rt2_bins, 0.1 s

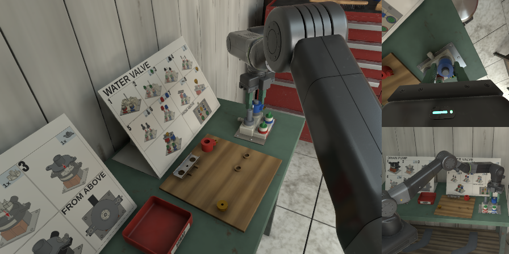R 747 -293 78, 0 0 -100, 9 -100 0, 44. Camera 137 208 596, 73 -30 -62, -44 -90 -7

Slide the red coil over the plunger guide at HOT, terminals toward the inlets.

0 128 130 137 128 128 126 133
